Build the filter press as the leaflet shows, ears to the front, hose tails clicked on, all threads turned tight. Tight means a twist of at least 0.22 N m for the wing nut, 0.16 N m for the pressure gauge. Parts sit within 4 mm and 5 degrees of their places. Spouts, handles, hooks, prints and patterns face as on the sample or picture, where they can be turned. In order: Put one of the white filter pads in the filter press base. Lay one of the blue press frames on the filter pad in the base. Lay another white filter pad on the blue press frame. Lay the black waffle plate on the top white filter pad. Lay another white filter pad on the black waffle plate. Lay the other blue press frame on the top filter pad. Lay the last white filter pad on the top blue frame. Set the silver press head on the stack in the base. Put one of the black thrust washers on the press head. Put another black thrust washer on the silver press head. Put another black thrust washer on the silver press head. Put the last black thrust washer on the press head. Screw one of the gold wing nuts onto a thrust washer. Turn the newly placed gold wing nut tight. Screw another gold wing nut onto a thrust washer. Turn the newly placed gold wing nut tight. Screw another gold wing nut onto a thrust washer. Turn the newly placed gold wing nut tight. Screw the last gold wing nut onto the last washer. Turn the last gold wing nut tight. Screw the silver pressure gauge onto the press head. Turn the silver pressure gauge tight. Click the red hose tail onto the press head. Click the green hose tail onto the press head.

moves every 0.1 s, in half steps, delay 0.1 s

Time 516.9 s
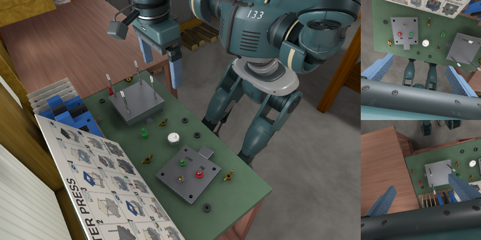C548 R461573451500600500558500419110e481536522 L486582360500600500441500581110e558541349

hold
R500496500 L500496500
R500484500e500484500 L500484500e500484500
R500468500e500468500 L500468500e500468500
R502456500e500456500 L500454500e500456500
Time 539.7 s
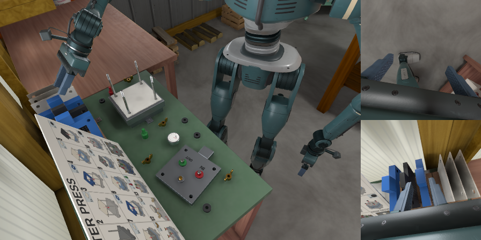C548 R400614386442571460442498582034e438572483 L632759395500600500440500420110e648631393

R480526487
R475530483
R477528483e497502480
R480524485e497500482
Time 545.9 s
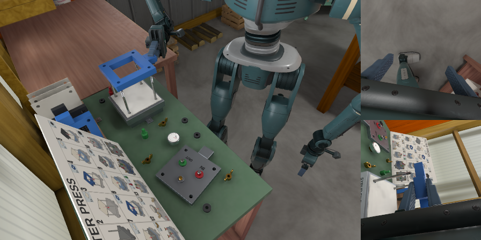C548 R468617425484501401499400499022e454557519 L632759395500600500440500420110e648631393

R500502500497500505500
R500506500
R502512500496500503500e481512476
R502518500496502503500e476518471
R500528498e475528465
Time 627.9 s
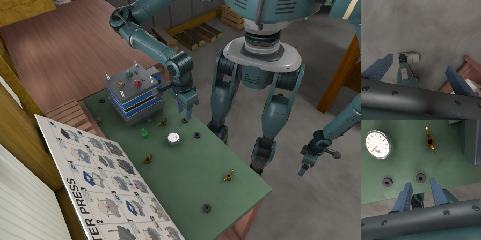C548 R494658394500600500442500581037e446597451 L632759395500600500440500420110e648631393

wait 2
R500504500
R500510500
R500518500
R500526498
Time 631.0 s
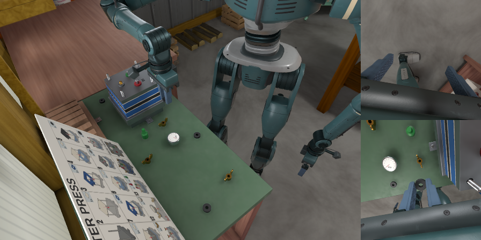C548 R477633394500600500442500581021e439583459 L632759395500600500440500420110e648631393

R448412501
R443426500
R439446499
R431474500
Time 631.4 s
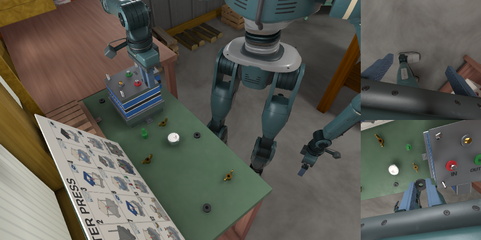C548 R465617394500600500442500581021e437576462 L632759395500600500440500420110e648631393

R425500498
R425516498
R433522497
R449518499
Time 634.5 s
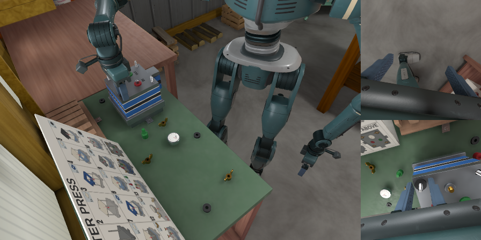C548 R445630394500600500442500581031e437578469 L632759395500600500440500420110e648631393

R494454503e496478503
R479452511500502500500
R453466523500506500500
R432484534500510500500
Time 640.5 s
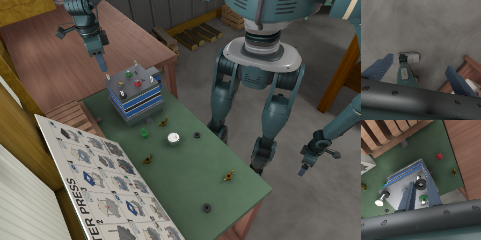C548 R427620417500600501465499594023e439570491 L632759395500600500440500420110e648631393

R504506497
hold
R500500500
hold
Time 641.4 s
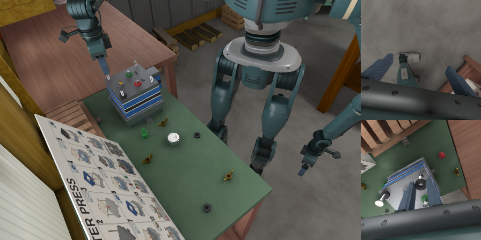C548 R428622417500600501465500594023e439569491 L632759395500600500440500420110e648631393

R500520500
R500524500
R500526500
R500524500
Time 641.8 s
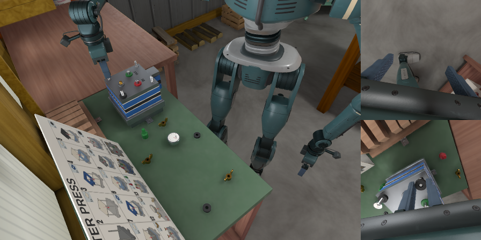C548 R428627417500600501465499594023e439570491 L632759395500600500440500420110e648631393

R500518500
R500514500
R500508500
hold
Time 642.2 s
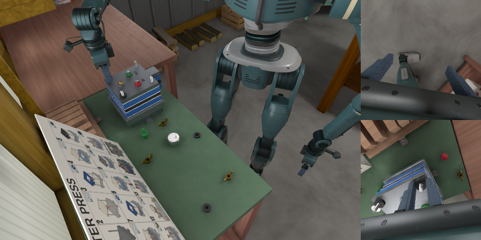C548 R428630417500600501465499594023e439570491 L632759395500600500440500420110e648631393

hold
R500500500500500500510
R500500500500500500508
hold
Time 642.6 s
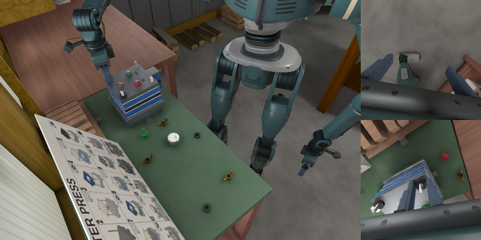C548 R428630417500600501465499594033e439570491 L632759395500600500440500420110e648631393

hold
R500498500
R500488500
R502476500
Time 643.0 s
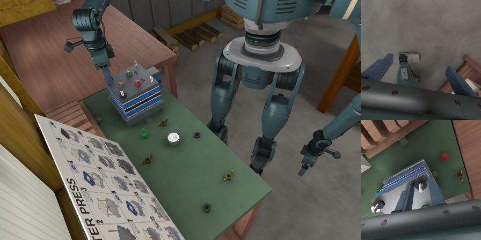C548 R428629417500600501465500594031e439570491 L632759395500600500440500420110e648631393

R504462497
R513452494500498500500
R538460483500494500500
R562474469500492500500
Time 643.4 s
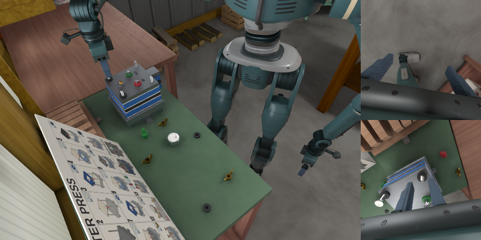C548 R432621415500600500464500593031e439569489 L632759395500600500440500420110e648631393

R581488458500490500500
R590496453500488500506
R596502450500488500500
R598504450500490500500
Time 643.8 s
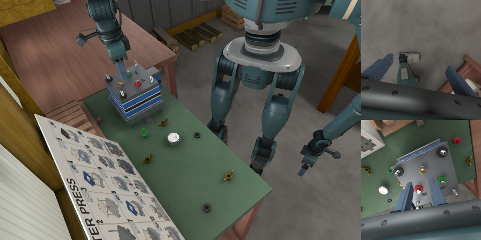C548 R450620405500600500456500590037e437573478 L632759395500600500440500420110e648631393

R594506450502490500500e499514419
R594510450500490498500e504516417
R588520453500490498500
R585532458500492500500
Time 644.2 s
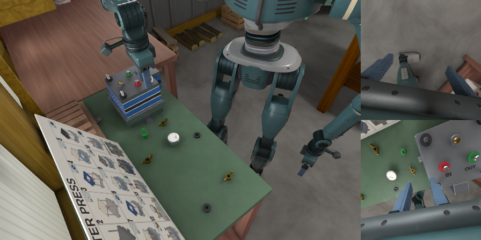C548 R470622394500600500450500587037e438577461 L632759395500600500440500420110e648631393

R577548459500494500500
R571564462500494498500
R568576464500494498500
R566576466498494500500
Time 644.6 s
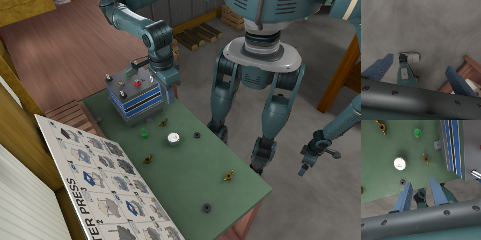C548 R485635386500600501446499584037e443586447 L632759395500600500440500420110e648631393

R564576467498494500500
R562576469500496500500
R557570472500496500500
R549558475
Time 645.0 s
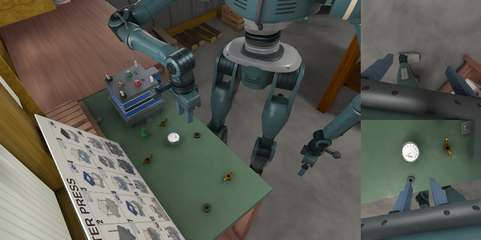C548 R498650380500600501443499582037e450595437 L632759395500600500440500420110e648631393

R535544479498498500500
R524532486
R515518492500498498500
R508508497
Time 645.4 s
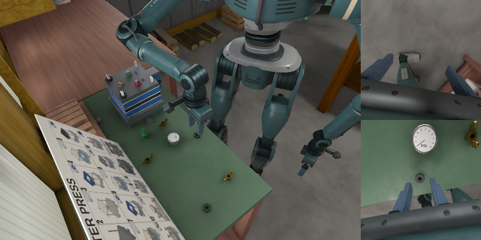C548 R504658376500600501442500582037e455599433 L632759395500600500440500420110e648631393

hold
hold
hold
R500504500
R500510500
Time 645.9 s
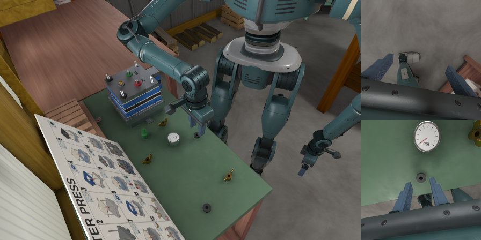C548 R505658376500600500442500581037e455599433 L632759395500600500440500420110e648631393

R498520500
R498528500
R500528500
R500524500
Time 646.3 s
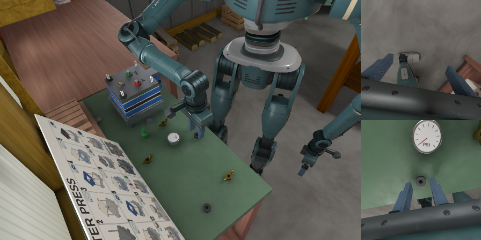C548 R504663376500600501442500581037e456601433 L632759395500600500440500420110e648631393

R500518500
R500510500
hold
hold
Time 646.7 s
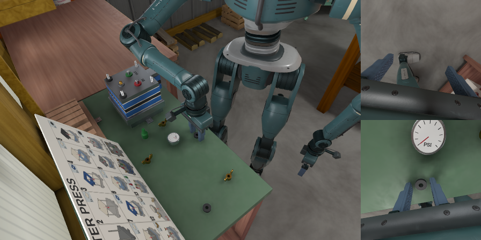C548 R504666376500600501442500581037e456602433 L632759395500600500440500420110e648631393

R500500500500500500463
hold
hold
hold
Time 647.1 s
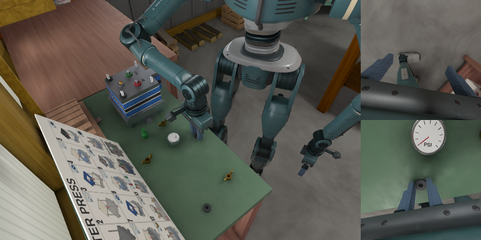C548 R504666376500600501442500581023e456602433 L632759395500600500440500420110e648631393

R500498500
R500492500
R498484502
R495468505
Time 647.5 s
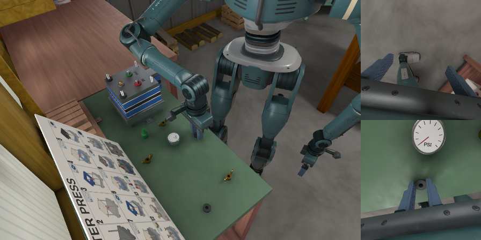C548 R504664376500600500442500581023e456601433 L632759395500600500440500420110e648631393

R490452512
R475436524e469464521
R461428540
R452422549
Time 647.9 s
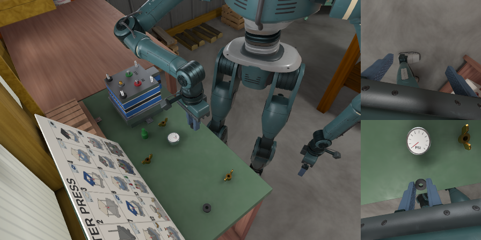C548 R500652381500600500442500581023e450595438 L632759395500600500440500420110e648631393

R449420552
R447418552
R447418554
R443422556
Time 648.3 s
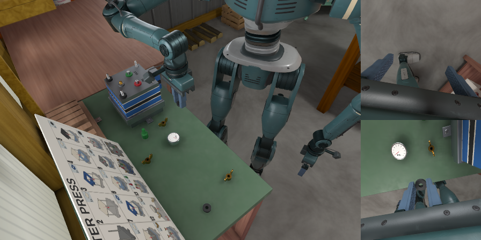C548 R489634392501600500442500581023e442585451 L632759395500600500440500420110e648631393

R439428557
R436438560
R430446562
R427460567500500502500
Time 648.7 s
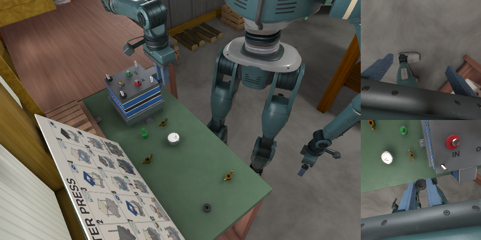C548 R475621405501600500442500581023e437576469 L632759395500600500440500420110e648631393

R425470569
R429488573
R436502576
R444514573
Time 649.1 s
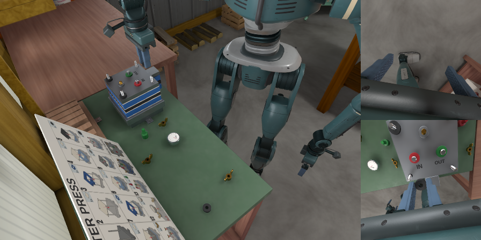C548 R460617420500600500442500581023e440568492 L632759395500600500440500420110e648631393

R450516564
R461516550
R473512536
R485506520
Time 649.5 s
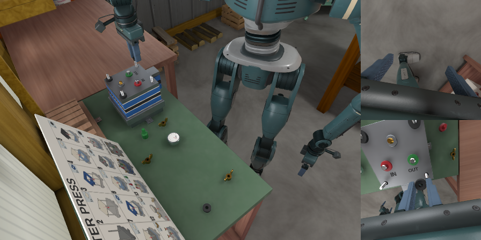C548 R452620432500600500442500581023e445562506 L632759395500600500440500420110e648631393

R493502509
R498502502
hold
hold
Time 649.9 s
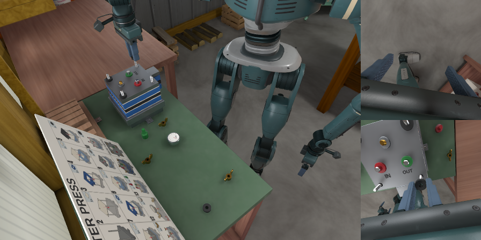C548 R451621433499600500442499581023e446561508 L632759395500600500440500420110e648631393

hold
R500504500
R500510498502500498500
R500514498
R500516500
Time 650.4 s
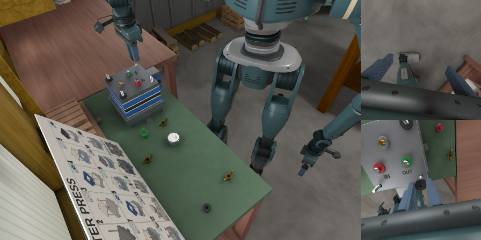C548 R451622433500600501442499581023e446561507 L632759395500600500440500420110e648631393

R500518500
R500522500
R500526500
R500526500
